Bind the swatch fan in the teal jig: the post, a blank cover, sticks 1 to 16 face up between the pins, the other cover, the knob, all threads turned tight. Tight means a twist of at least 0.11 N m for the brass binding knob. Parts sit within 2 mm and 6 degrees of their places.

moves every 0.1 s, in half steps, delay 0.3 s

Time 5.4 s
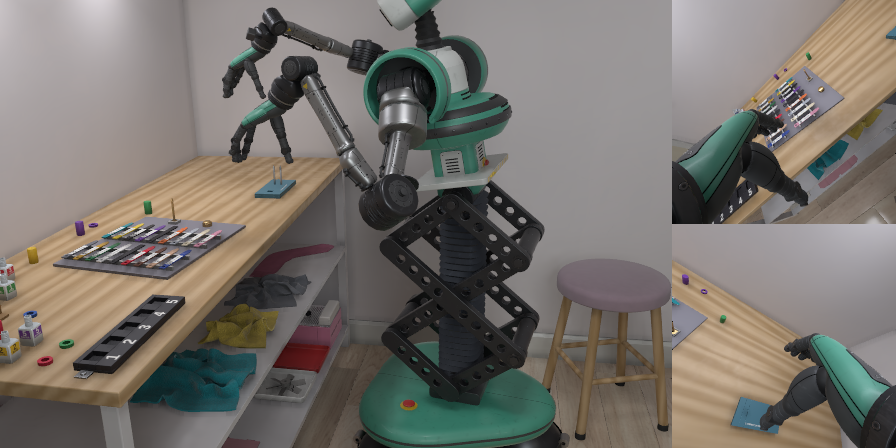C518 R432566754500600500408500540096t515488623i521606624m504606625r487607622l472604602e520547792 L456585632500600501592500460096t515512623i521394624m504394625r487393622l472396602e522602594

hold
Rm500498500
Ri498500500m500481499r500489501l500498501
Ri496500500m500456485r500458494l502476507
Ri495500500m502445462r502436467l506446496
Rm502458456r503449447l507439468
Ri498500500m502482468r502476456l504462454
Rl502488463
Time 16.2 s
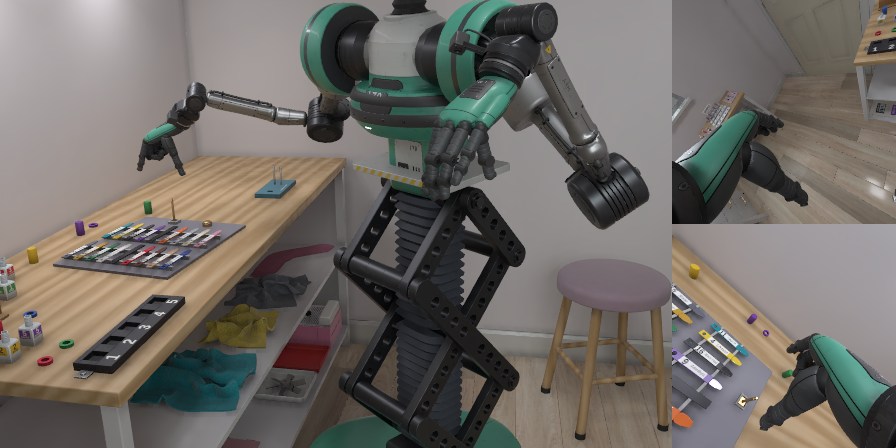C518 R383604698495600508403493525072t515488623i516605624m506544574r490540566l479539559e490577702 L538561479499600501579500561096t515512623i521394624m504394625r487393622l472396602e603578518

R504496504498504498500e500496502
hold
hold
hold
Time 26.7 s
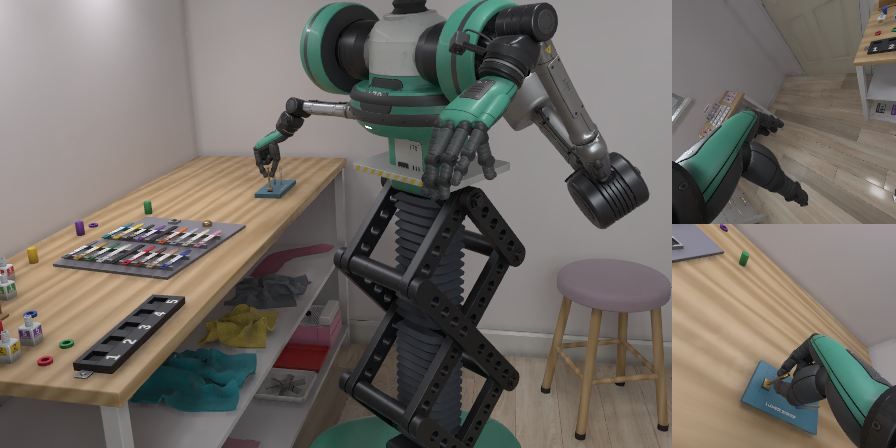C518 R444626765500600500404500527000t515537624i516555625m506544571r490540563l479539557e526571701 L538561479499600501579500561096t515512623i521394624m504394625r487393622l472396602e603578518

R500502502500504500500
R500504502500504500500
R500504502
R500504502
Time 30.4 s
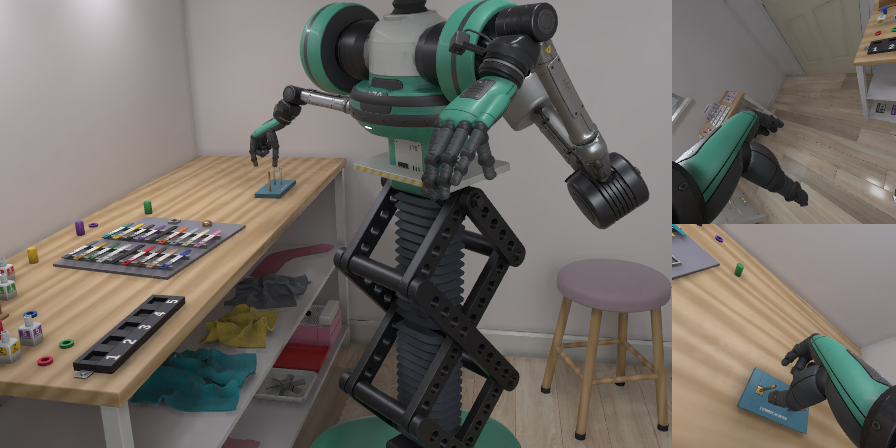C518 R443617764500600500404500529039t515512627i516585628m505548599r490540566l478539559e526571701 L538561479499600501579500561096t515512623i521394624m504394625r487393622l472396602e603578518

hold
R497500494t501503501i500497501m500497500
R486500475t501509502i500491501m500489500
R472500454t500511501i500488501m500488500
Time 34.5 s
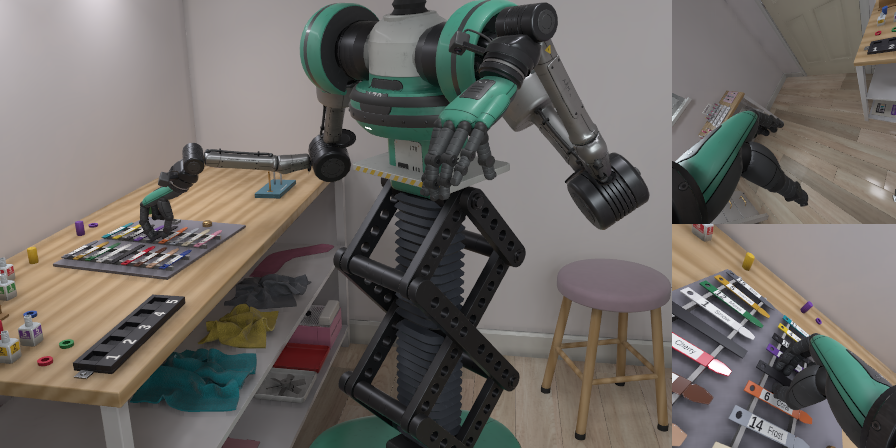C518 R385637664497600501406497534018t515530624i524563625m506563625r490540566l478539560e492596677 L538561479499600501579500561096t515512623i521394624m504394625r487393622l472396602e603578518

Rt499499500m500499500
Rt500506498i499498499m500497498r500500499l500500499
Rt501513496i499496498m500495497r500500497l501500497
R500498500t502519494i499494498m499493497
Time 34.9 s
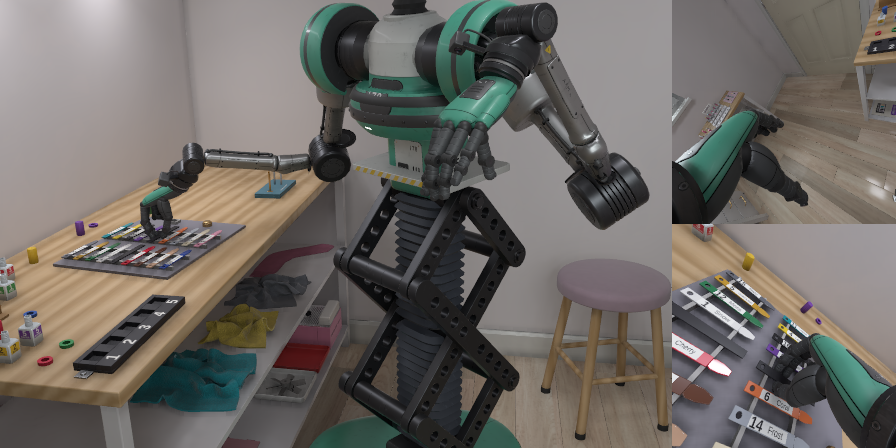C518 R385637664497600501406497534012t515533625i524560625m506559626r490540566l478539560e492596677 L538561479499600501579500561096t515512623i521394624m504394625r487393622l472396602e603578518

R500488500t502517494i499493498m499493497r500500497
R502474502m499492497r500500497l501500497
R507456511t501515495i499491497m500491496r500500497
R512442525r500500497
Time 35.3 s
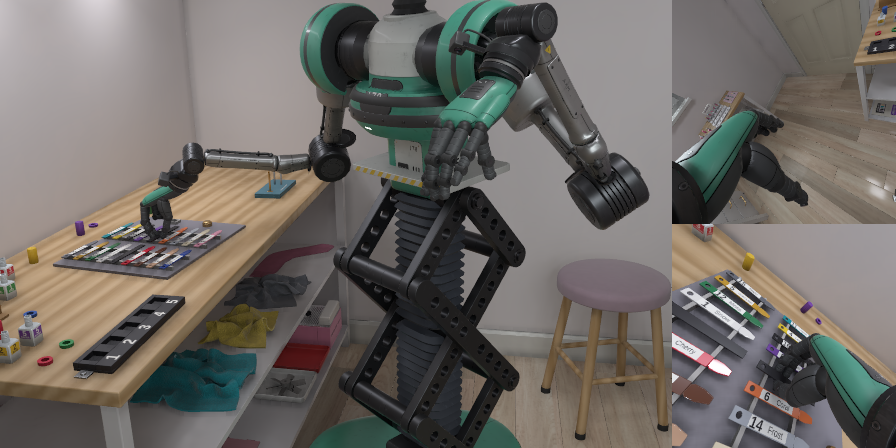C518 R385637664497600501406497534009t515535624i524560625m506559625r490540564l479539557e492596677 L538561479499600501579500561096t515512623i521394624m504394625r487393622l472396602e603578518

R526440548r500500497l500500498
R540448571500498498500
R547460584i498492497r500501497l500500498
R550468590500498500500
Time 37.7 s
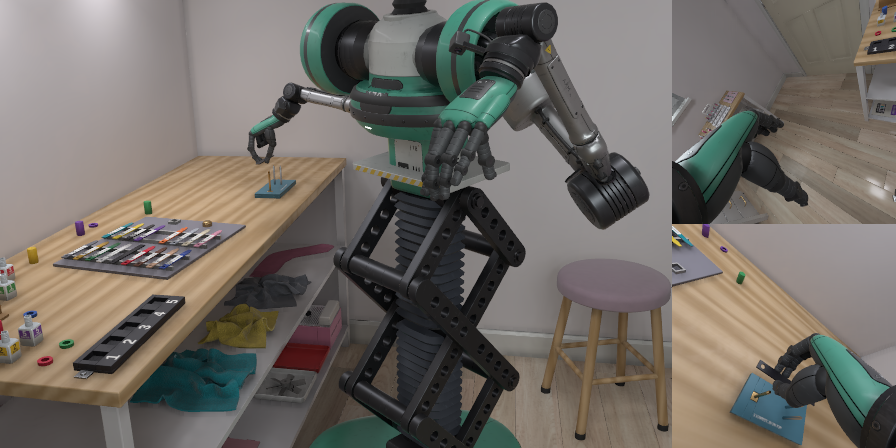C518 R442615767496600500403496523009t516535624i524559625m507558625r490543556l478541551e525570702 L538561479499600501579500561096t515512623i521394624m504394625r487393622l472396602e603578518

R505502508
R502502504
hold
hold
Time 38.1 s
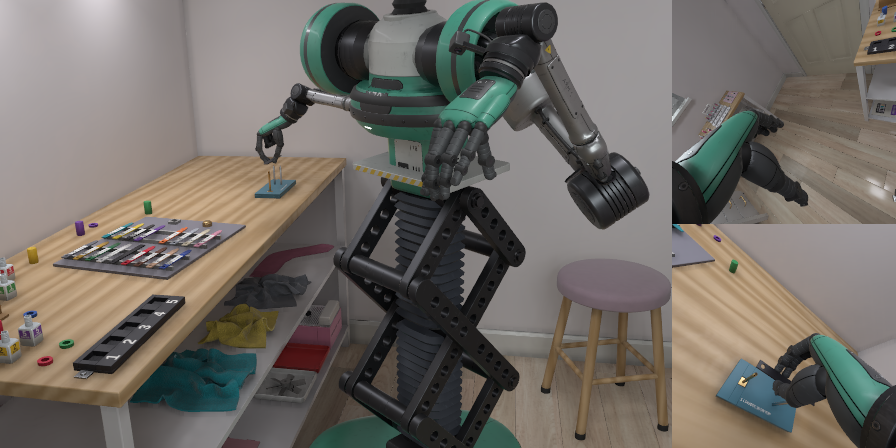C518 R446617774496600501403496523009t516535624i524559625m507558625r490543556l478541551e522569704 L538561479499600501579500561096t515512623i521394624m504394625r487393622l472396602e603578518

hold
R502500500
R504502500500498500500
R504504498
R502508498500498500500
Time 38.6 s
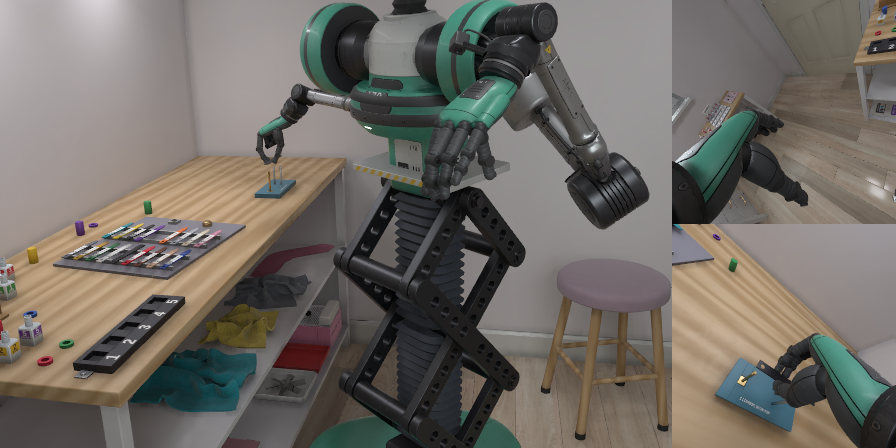C518 R446617774497600501403496524009t516535624i524559625m507558625r490543556l478541551e522569704 L538561479499600501579500561096t515512623i521394624m504394625r487393622l472396602e603578518

R500512500
R500514500
R500514500
R500514500
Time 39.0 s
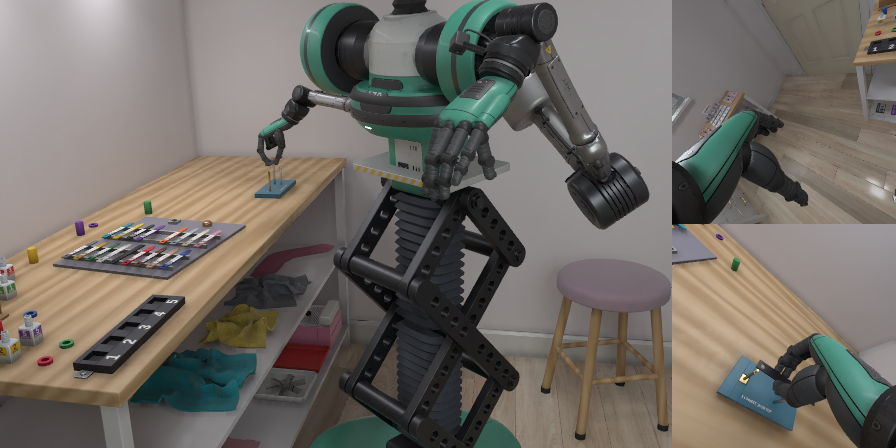C518 R447619774496600501403496522009t516535624i524559625m507558625r490543556l478541551e522569704 L538561479499600501579500561096t515512623i521394624m504394625r487393622l472396602e603578518

R500512500
R500510500
R500506500
R500504500
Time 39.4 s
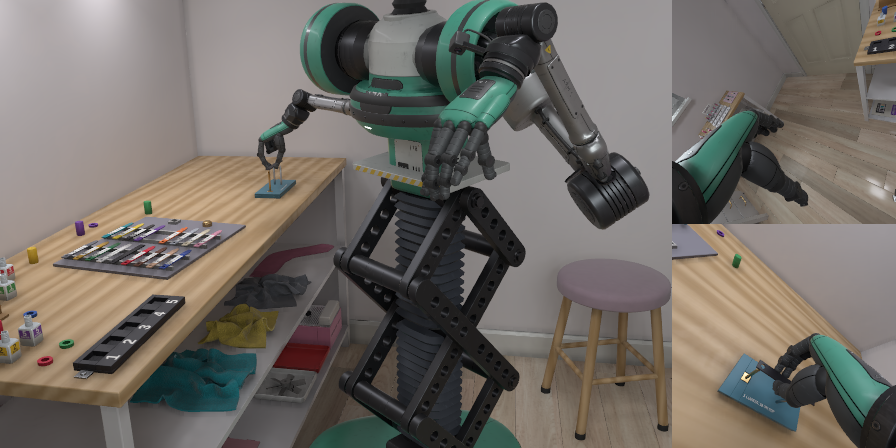C518 R447622774496600501403496522009t516535624i524559625m507558625r490543556l478541551e521570704 L538561479499600501579500561096t515512623i521394624m504394625r487393622l472396602e603578518

hold
hold
R500500500
hold
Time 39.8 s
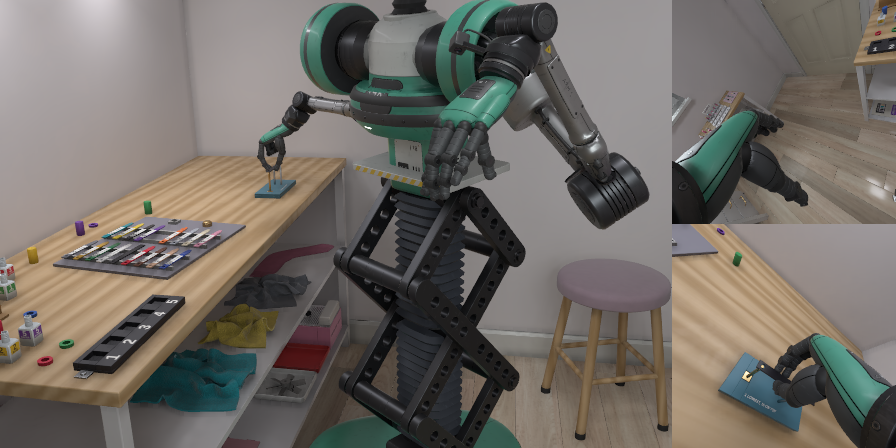C518 R447623774496600501403496522009t516535624i524559625m507558625r490543556l478541551e521571704 L538561479499600501579500561096t515512623i521394624m504394625r487393622l472396602e603578518

hold
R500502498
R500504498
R500506500
R500506502
R498506500
R498504500
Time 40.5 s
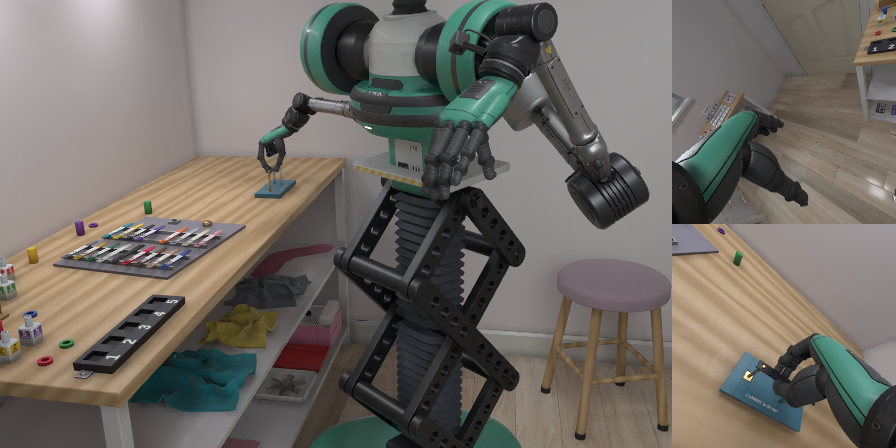C518 R447624774496600501403496522009t516535624i524559625m507558625r490543556l478541551e521571703 L538561479499600501579500561096t515512623i521394624m504394625r487393622l472396602e603578518

R500504500
hold
R502502500
hold
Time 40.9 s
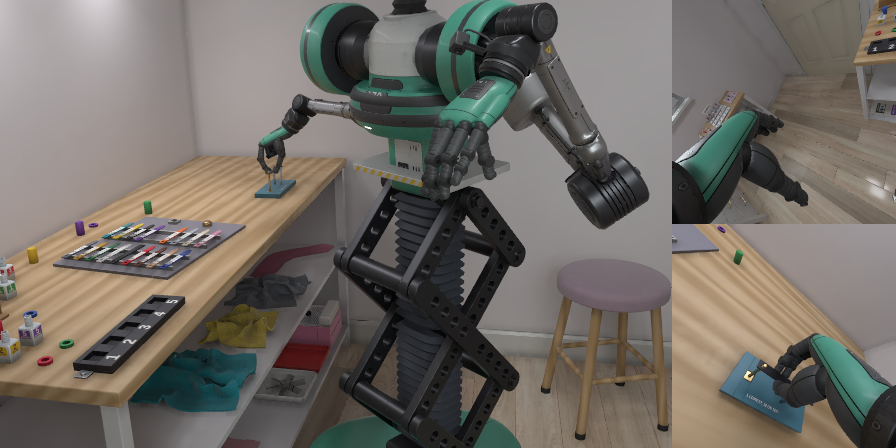C518 R446625774496600501403496522009t516535624i524559625m507558625r490543556l478541551e520571703 L538561479499600501579500561096t515512623i521394624m504394625r487393622l472396602e603578518

hold
hold
R500506500502500498500
R500514498506500497500
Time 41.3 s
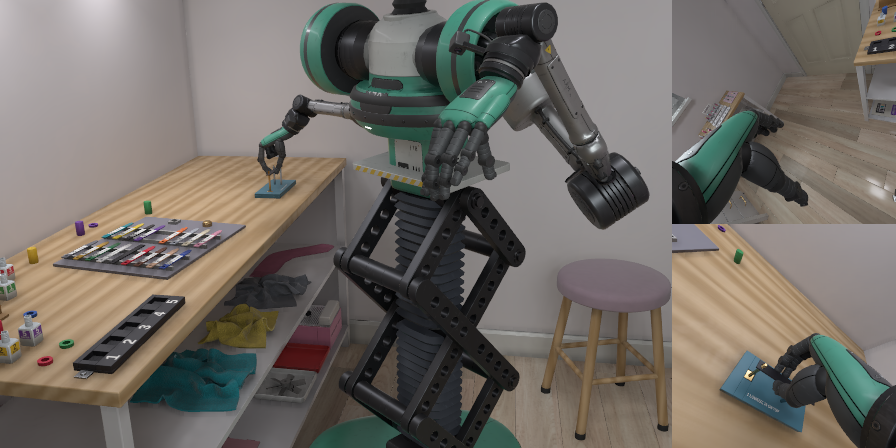C518 R447626774496600501403496522009t516535624i524559625m507558625r490543556l478541551e520571703 L538561479499600501579500561096t515512623i521394624m504394625r487393622l472396602e603578518

R498522498510500497500
R498528496512500497500
R500532496514500497500
R500532498514500499500
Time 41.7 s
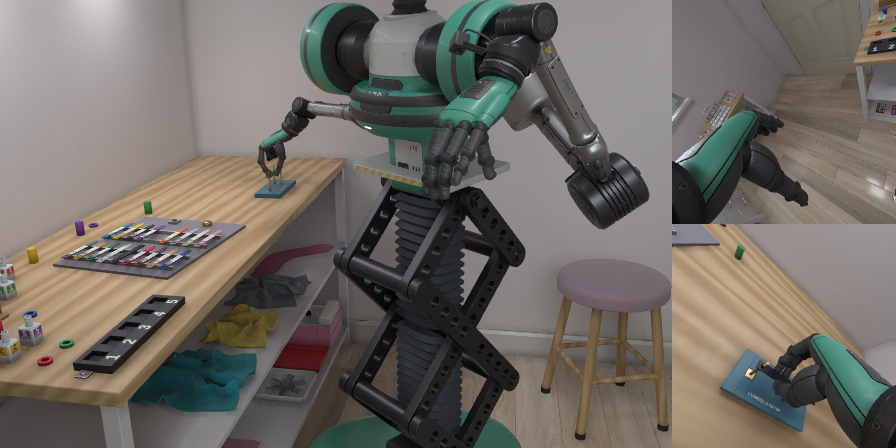C518 R447628774498600504403497522009t516535624i524559625m507558625r490543556l478541551e520572703 L538561479499600501579500561096t515512623i521394624m504394625r487393622l472396602e603578518

R500526498512500499500
R500516498508500497500t501512496i499495498m499493497
R500508498t500504499i500498499m500498499
R500502500502498500500t500499500i500501500m500501500
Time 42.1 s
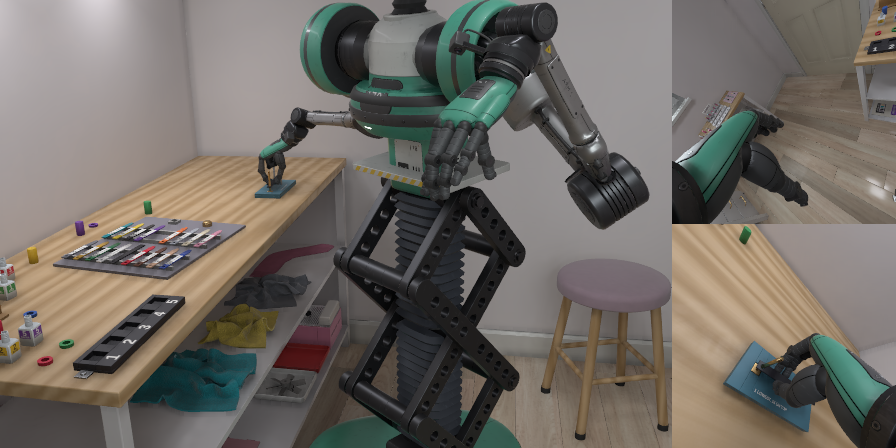C518 R447634774499599513402497522009t516535624i524559625m507558625r490543556l478541551e521575700 L538561479499600501579500561096t515512623i521394624m504394625r487393622l472396602e603578518

R500500500t500499500i500501500m500501500
Rt500499500i500502500m500502500
Rt500498500i500502500m500502500
Rt500497500i500503500m500503500
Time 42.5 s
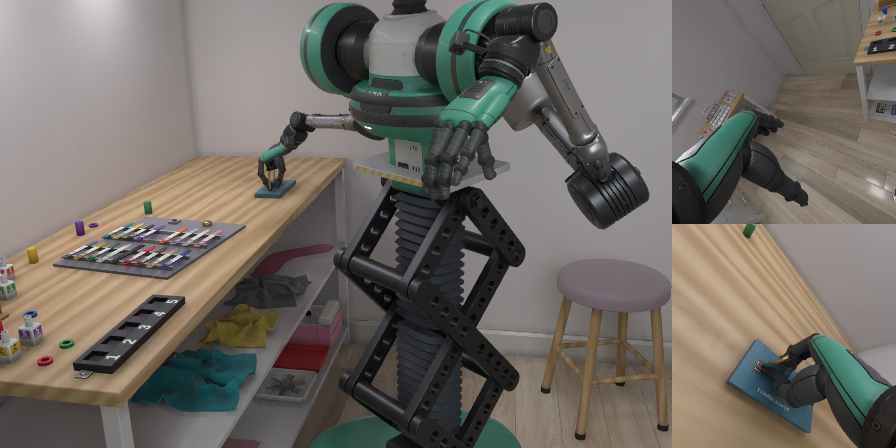C518 R447636774500599516402497521012t515533624i524560625m507560625r490543556l478541551e522576699 L538561479499600501579500561096t515512623i521394624m504394625r487393622l472396602e603578518

Rm500503500r500500501l500500501
R500498500t500499500i500501500m500502500r500500503l500500503
R500478500r500499503l500499503
R500454500r500498506l501498505
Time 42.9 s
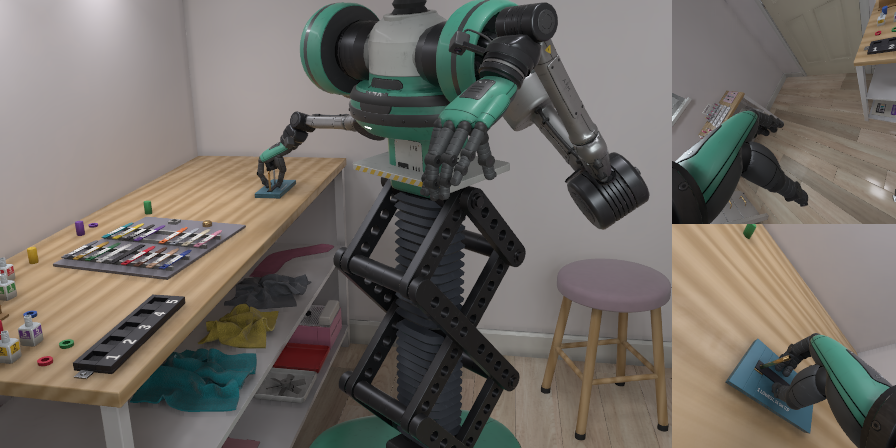C518 R447636774500599516402497521017t515530624i524563625m507562625r490543556l478541551e522576699 L538561479499600501579500561096t515512623i521394624m504394625r487393622l472396602e603578518

R498434496r500499504l500499503
R493424489r500500504l500500503
R481434467r500500502l500500502
R467454445498500500500r500500502
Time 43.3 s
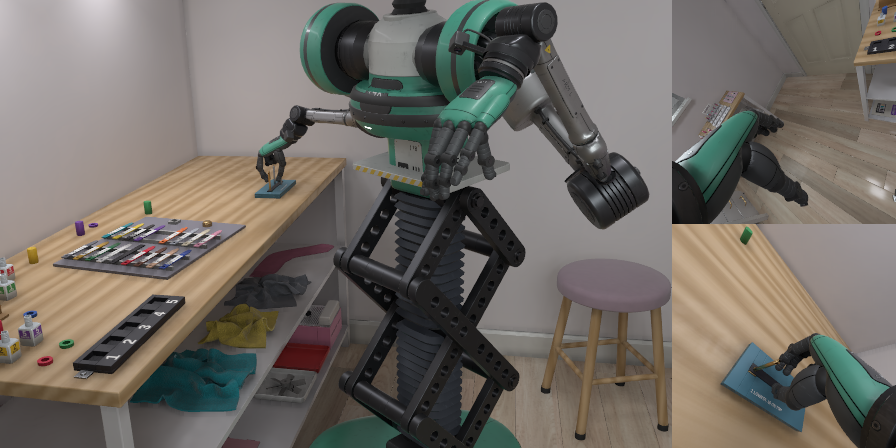C518 R446630774500599516402497521019t515530624i524563625m507564625r490541561l478540555e523574700 L538561479499600501579500561096t515512623i521394624m504394625r487393622l472396602e603578518

R455474424498502500500r500500502l500500501
R446488412496502500500r500500502l501500501
R444496406496502500500r500499501
R444500404496502500500r500499501
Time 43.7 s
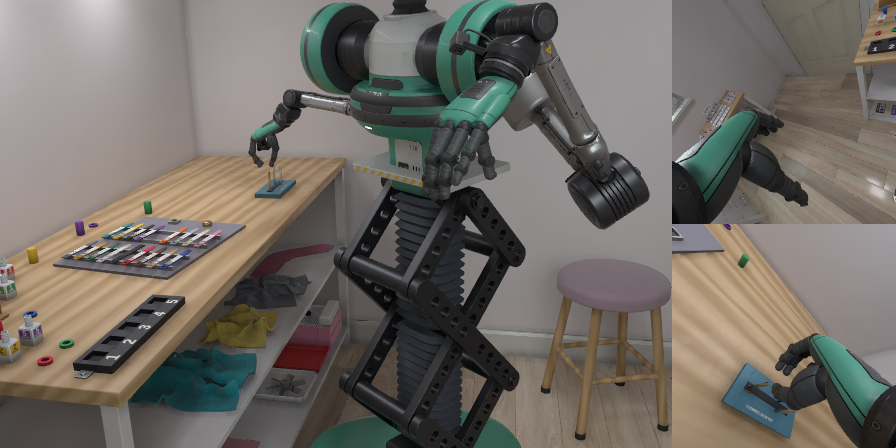C518 R441617765500599516402497521019t515530624i524563625m507564625r490541564l478540558e528571700 L538561479499600501579500561096t515512623i521394624m504394625r487393622l472396602e603578518

R444500404496502502500l500499501
R444500404496502502500
R444500404496504500500
R442498407496504500500
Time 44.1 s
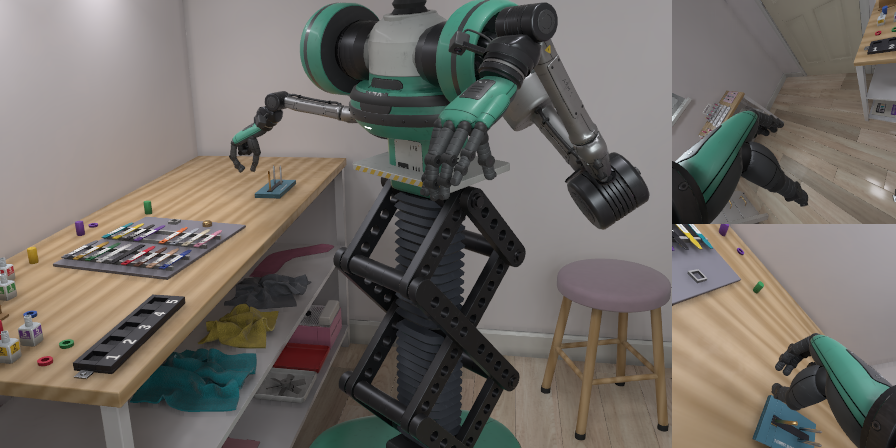C518 R430617745500599514403497523019t515530624i524563625m507564625r490540566l479540559e528575697 L538561479499600501579500561096t515512623i521394624m504394625r487393622l472396602e603578518

R444498406496502500500
R444500406496502500500
R444500404496504502500
R444498404496504502500
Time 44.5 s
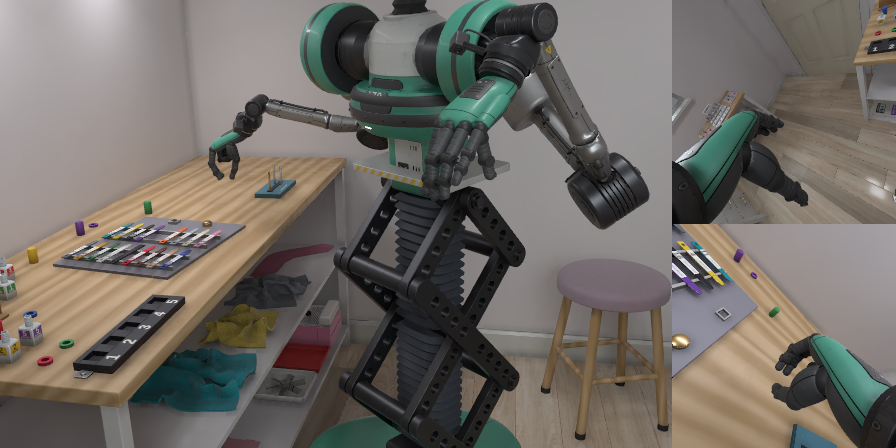C518 R418617725500599512403497526019t515530624i524563625m507564625r490540566l479539560e523581694 L538561479499600501579500561096t515512623i521394624m504394625r487393622l472396602e603578518

R444498404496502500500
R444500406496502500500
R444500406496502502500
R446500406494504503500
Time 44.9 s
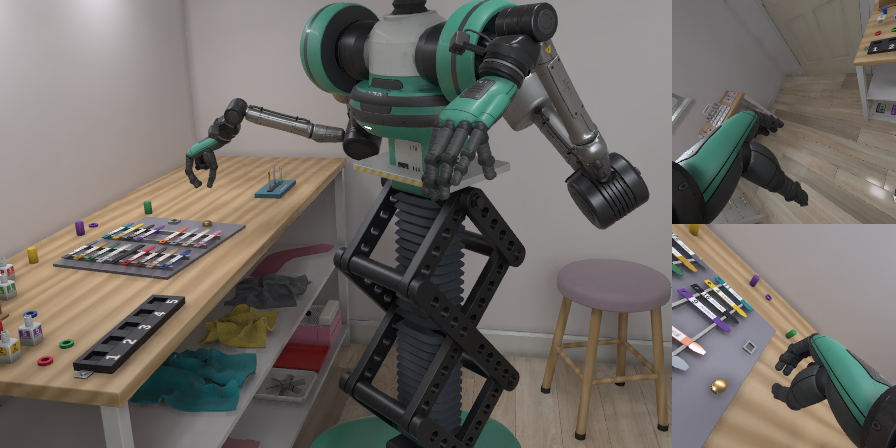C518 R406617704499600509404496528019t515530624i524563625m507564625r490540566l479539560e513587690 L538561479499600501579500561096t515512623i521394624m504394625r487393622l472396602e603578518

R446500404
R444500404496502500500
R444502406496502500500
R444506406496504502500
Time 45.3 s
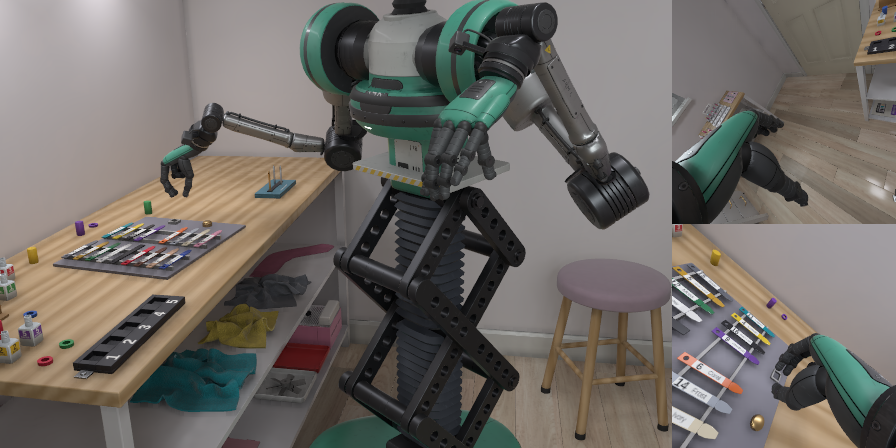C518 R394617684498600506405496531019t515530624i524563625m507564625r490540566l479539560e501591686 L538561479499600501579500561096t515512623i521394624m504394625r487393622l472396602e603578518

R446510406496504502500
R446514406
R446520406496502500500
R446526408
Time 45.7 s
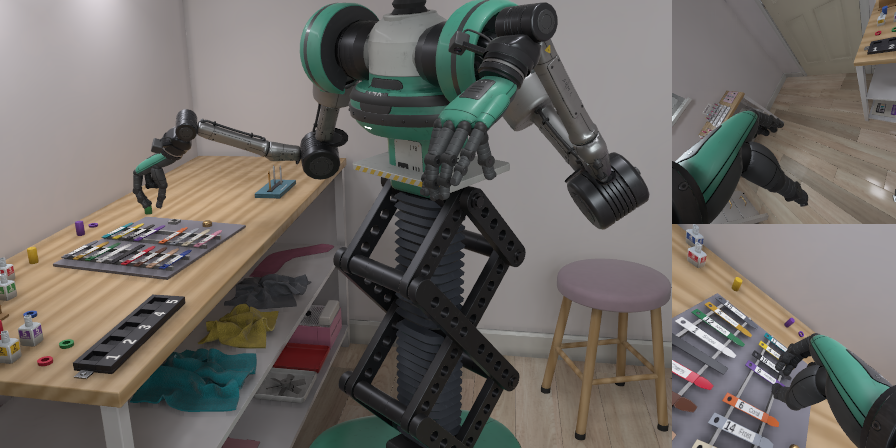C518 R381618663498600504406497533019t515530624i524563625m507564625r490540566l479539560e486594678 L538561479499600501579500561096t515512623i521394624m504394625r487393622l472396602e603578518

R451532416
R457534425498500502500
R471530446
R483526469
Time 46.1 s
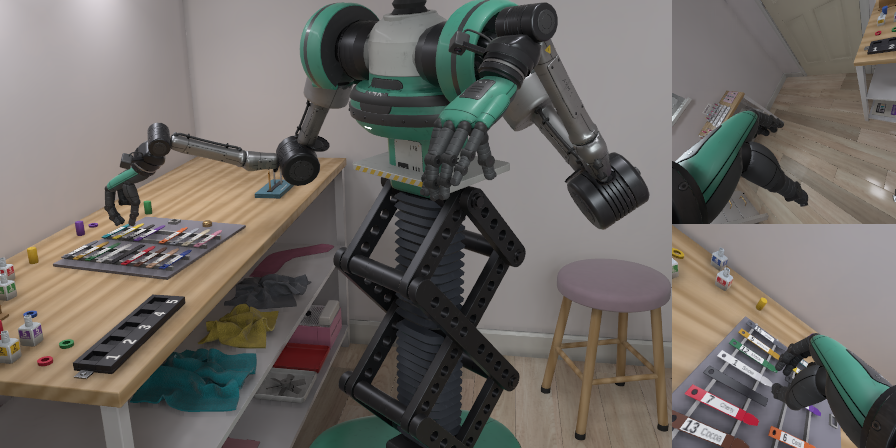C518 R370623643498600502406497534019t515530624i524563625m507564625r490540566l479539560e473595666 L538561479499600501579500561096t515512623i521394624m504394625r487393622l472396602e603578518

R493520489
R498512498
hold
hold
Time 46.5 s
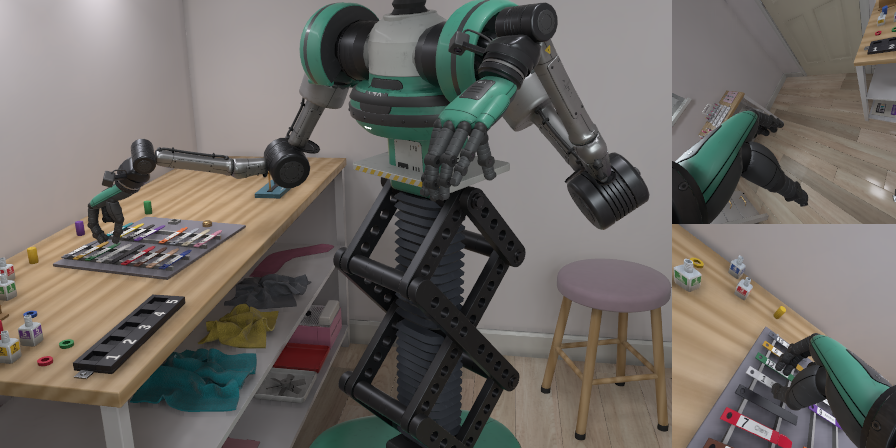C518 R364629633497600501406497534019t515530624i524563625m507564625r490540566l479539560e467594658 L538561478499600501579500561096t515512623i521394624m504394625r487393622l472396602e603578518

hold
R502506500
R502516500e501500506
R502524500
R500528502
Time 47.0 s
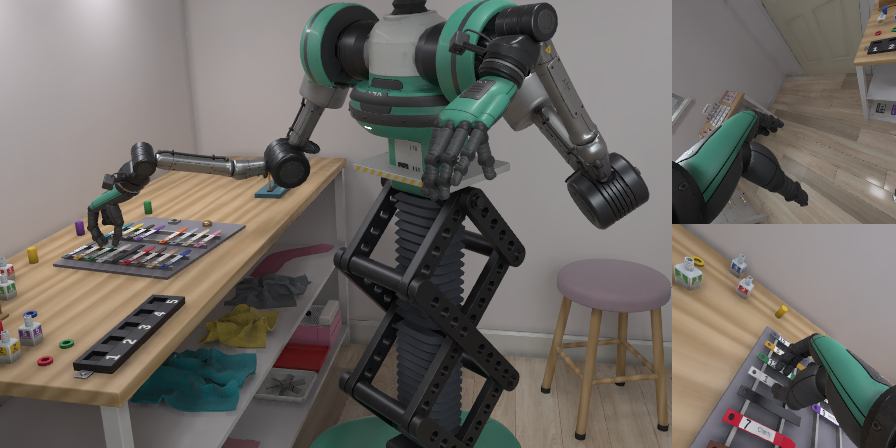C518 R364630633497600501406497534019t515530624i524563625m507564625r490540566l479539560e467594658 L538561479499600501579500561096t515512623i521394624m504394625r487393622l472396602e603578518

R500524500
R500518500
R500510500
R500506500
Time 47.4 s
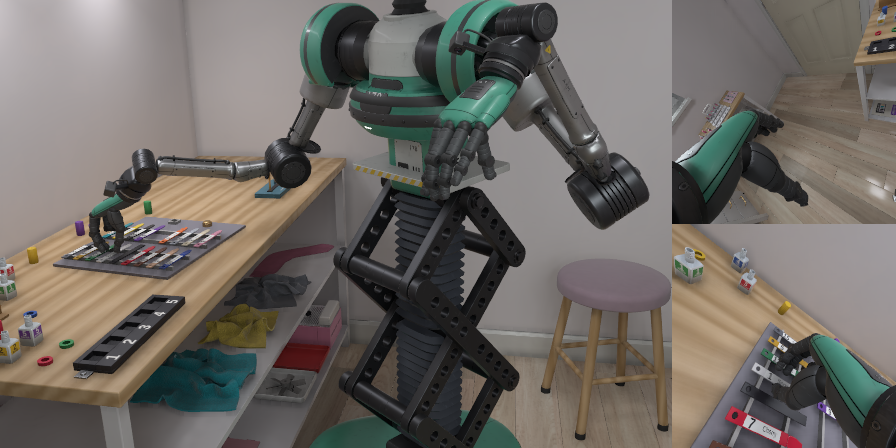C518 R364635634497600501406497534019t515530624i524563625m507564625r490540566l479539560e467594658 L538561479499600501579500561096t515512623i521394624m504394625r487393622l472396602e603578518

hold
R500500500500498500500t500502500i500498500m499497500
R500500500t500504500i500496500m500495500
R500500500500500500500t500504500m500495500
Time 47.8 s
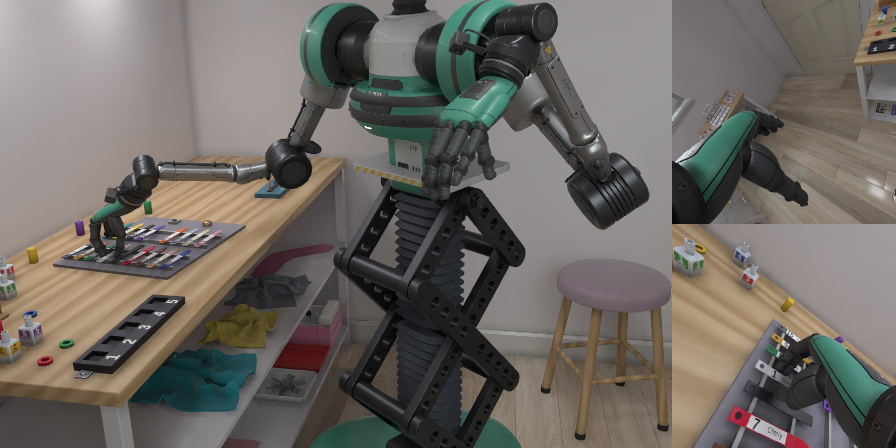C518 R364637633497600501406497534019t515530624i524563625m507564625r490540566l479539560e468594658 L538561479499600501579500561096t515512623i521394624m504394625r487393622l472396602e603578518

Rt500504500i500496500m500495500
Rt500499500i500496500m500499500
Rt500502499i500499500m500498499
Rt500510497i499498499m500495498r500500498l500501499
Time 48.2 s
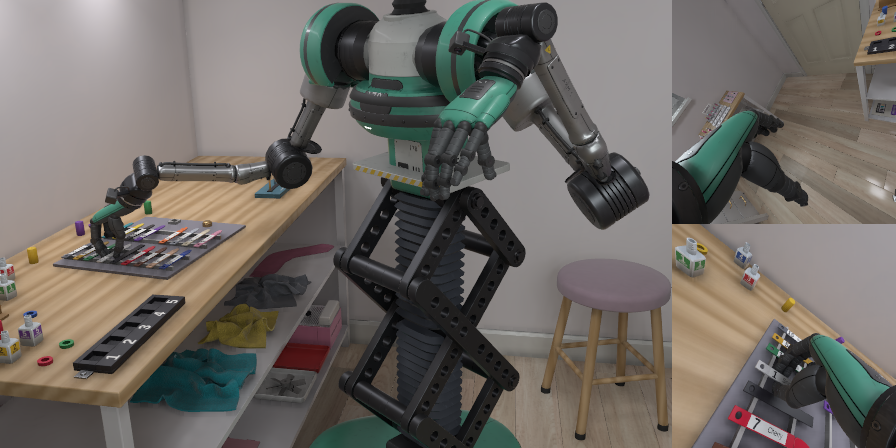C518 R364638633497600501406497534013t515533624i524560625m507560626r490540566l479539560e468594658 L538561479499600501579500561096t515512623i521394624m504394625r487393622l472396602e603578518

R500498500t501517495i499496498m499493497r500500497l501500497
R500488500t502518494i498493497m499492496
R502474502i499492497m499491496r500500497l501501497
R507454511t501516495r500500497l501500497
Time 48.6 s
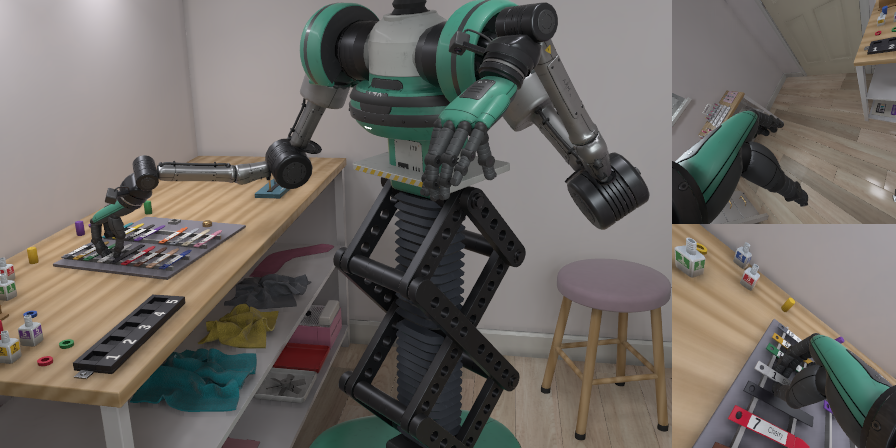C518 R364638633497600501406497534011t515533624i524559625m507558626r490540566l479539559e468594658 L538561479499600501579500561096t515512623i521394624m504394625r487393622l472396602e603578518

R514440525
R528440550r500500497l500500498
R540448573500498500500
R550458586r499500497l500501498
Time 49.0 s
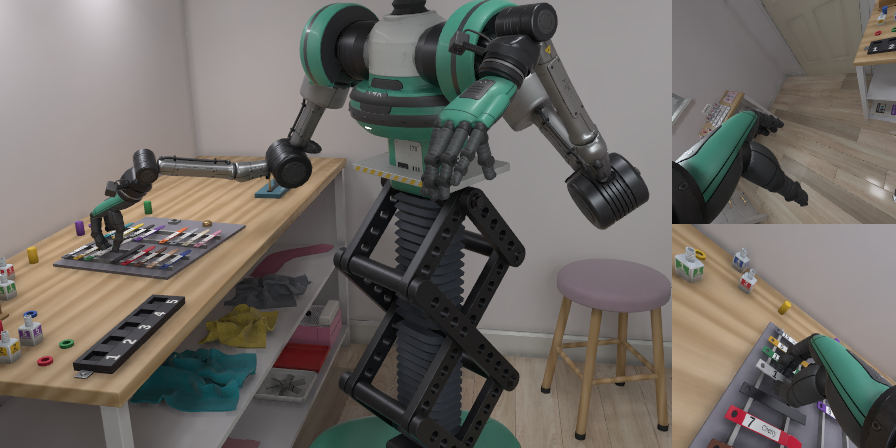C518 R365632634497600501406497534009t516535624i524559625m506558625r491540562l479540556e468594659 L538561478499600501579500561096t515512623i521394624m504394625r487393622l472396602e603578518

R552468592500498498500
R554474594500498498500
R554478594r500501499l500501499
R554482594500498500500e563490551
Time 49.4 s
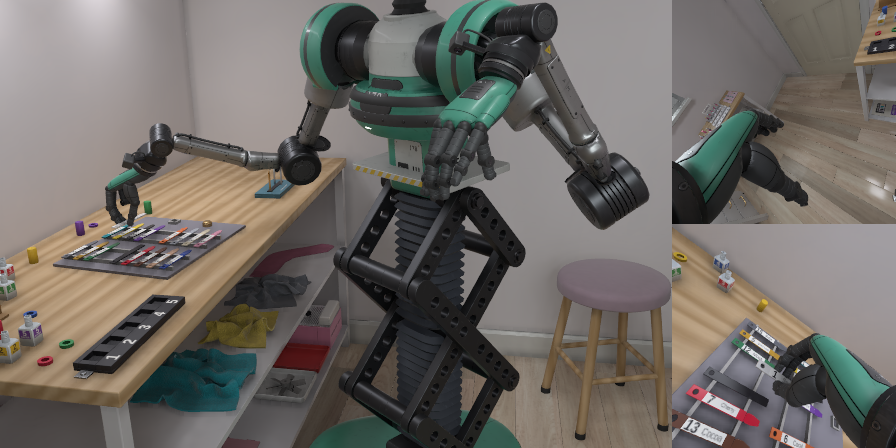C518 R373621648496600501406496533009t515534624i524559625m506558625r490540559l479540553e475595669 L538561479499600501579500561096t515512623i521394624m504394625r487393622l472396602e603578518

R554486596
R554488596500498500500r500501499l500501499
R556492596502496498500
R556498596
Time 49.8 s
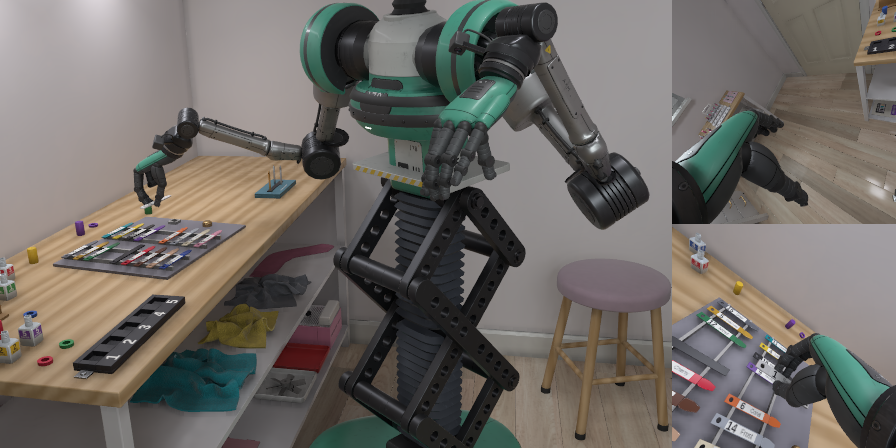C518 R384616668497600501405497532009t515534624i524559625m506558625r490541557l479541552e488594680 L538561479499600501579500561096t515512623i521394624m504394625r487393622l472396602e603578518

R554500596500498500500r500502499
R554500596500498500500
R556500596500498500500
R556500596500498500500
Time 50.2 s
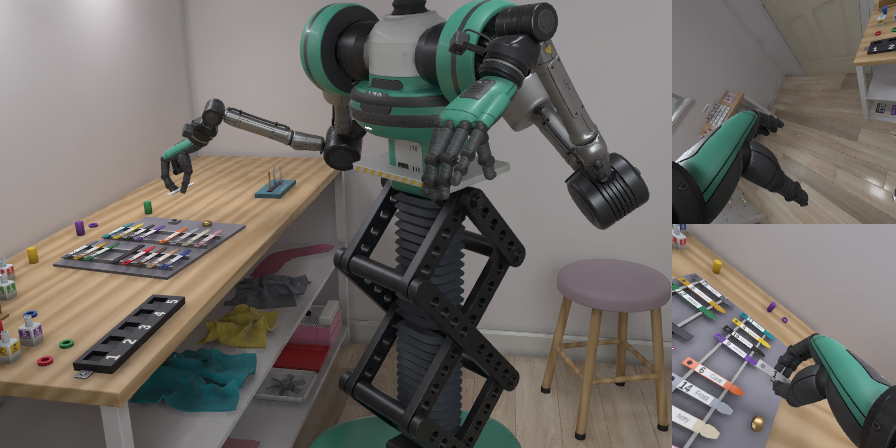C518 R396614689497600501404497529009t515534624i524559625m506558625r490541556l478542551e502591687 L538561479499600501579500561096t515512623i521394624m504394625r487393622l472396602e603578518

R554502596500498500500
R554500596500496500500
R554500596
R556500596502498500500
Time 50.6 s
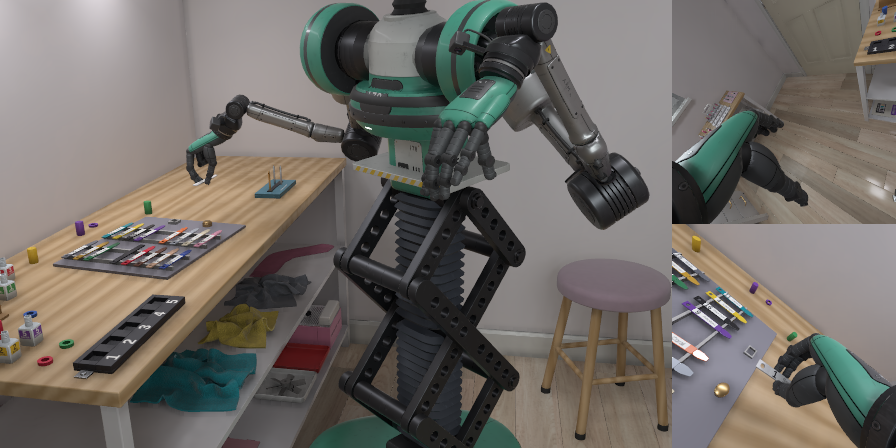C518 R408614709497600501404497528009t515534624i524559625m506558625r490543556l478542551e514587690 L538561479499600501579500561096t515512623i521394624m504394625r487393622l472396602e603578518

R556502596
R556500596500498500500
R554500596
R554500596500498498500
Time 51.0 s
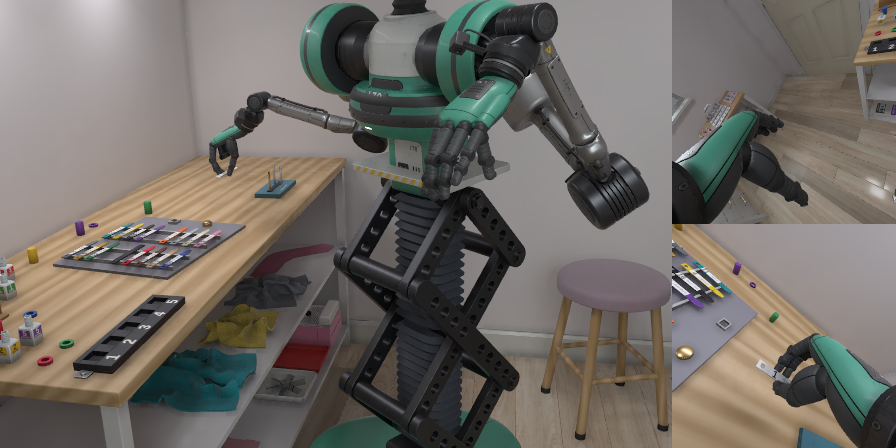C518 R420614730496600501403496526009t515534624i524559625m506558625r490543556l478542551e522582693 L538561479499600501579500561096t515512623i521394624m504394625r487393622l472396602e603578518

R554500596
R554502594502498500500
R554506590
R545510576
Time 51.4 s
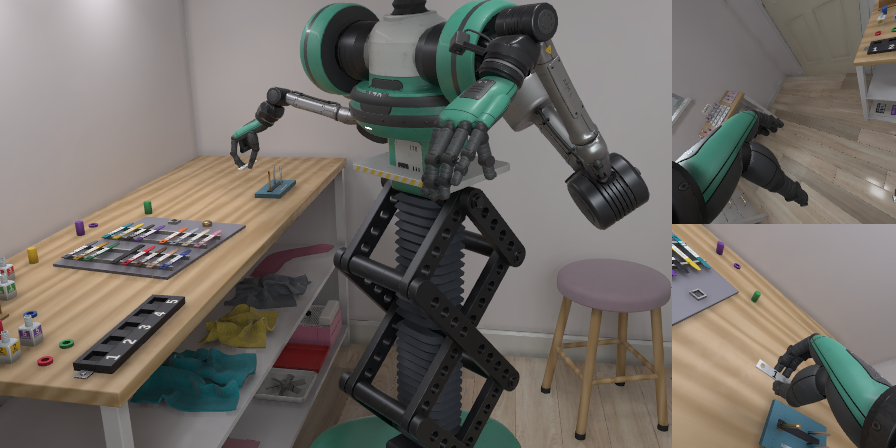C518 R432615750497600500403497524009t515534624i524559625m506558625r490543556l478542551e524577697 L538561479499600501579500561096t515512623i521394624m504394625r487393622l472396602e603578518

R533512557
R519510534
R512506519
R507504509
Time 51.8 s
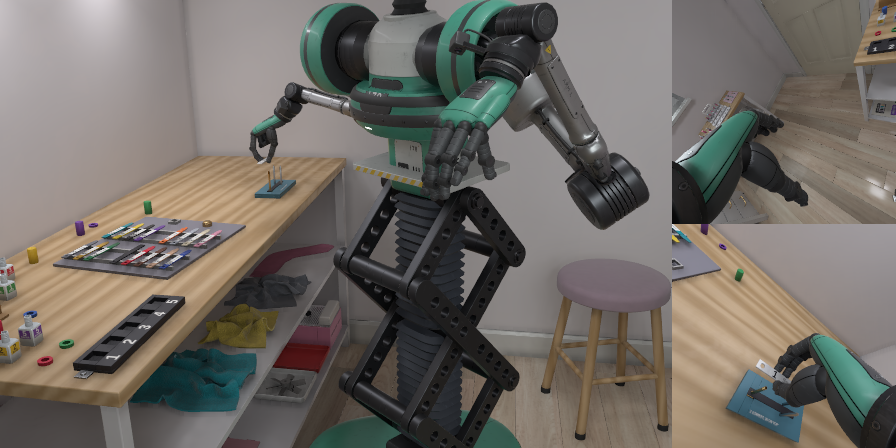C518 R443616769497600501403497523009t515534624i524559625m506558625r490543556l478542551e522572702 L538561479499600501579500561096t515512623i521394624m504394625r487393622l472396602e603578518

hold
hold
R500500500
hold
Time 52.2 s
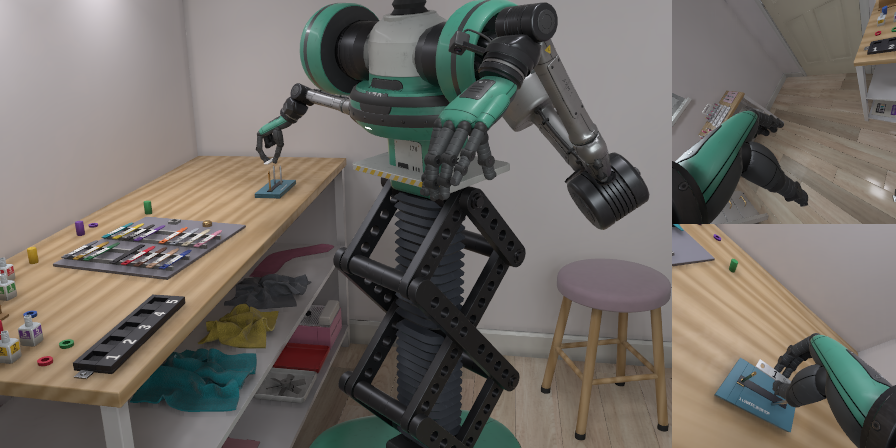C518 R446617774497600501403497523009t515534624i524559625m506558625r490543556l478542551e520571704 L538561479499600501579500561096t515512623i521394624m504394625r487393622l472396602e603578518

hold
R500502500500496500500
R502504498500494500500
R502504498500494500500
R504504498500494500500
R502508500
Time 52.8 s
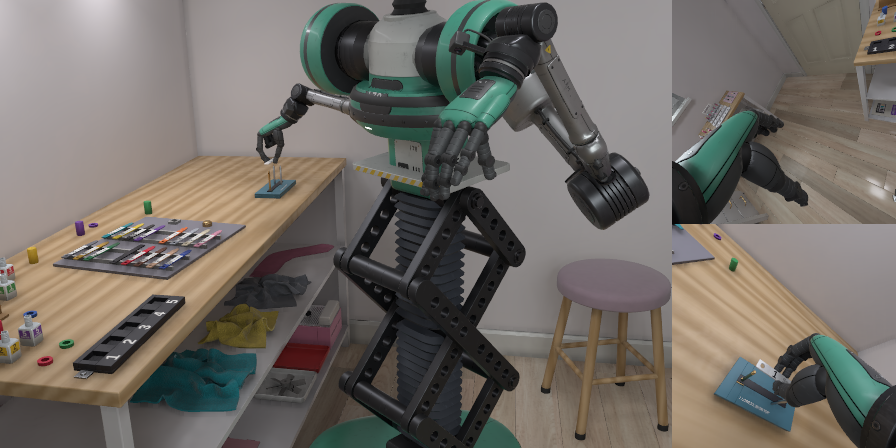C518 R446618775497600501403497522009t515534624i524559625m506558625r490543556l478542551e520571704 L538561479499600501579500561096t515512623i521394624m504394625r487393622l472396602e603578518

R502514500
R500516500
R500516500
R498512500
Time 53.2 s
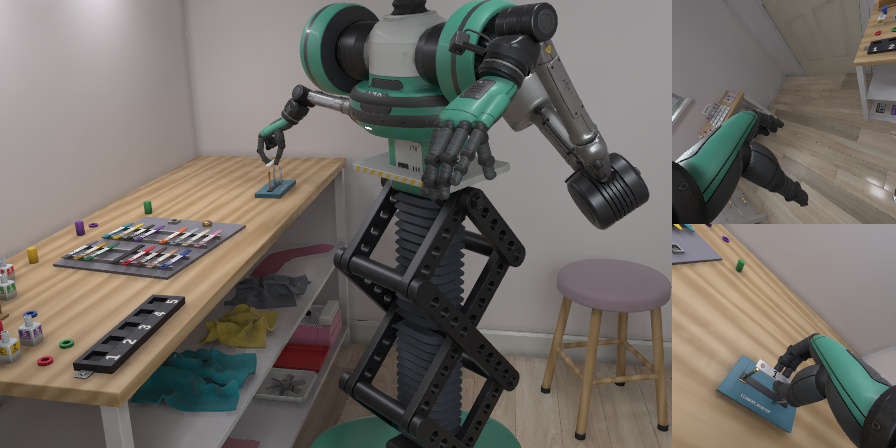C518 R447619774497600501402497518009t515534624i524559625m506558625r490543556l478542551e519571704 L538561479499600501579500561096t515512623i521394624m504394625r487393622l472396602e603578518

R498508500
R500506500
R500504500
R500502500
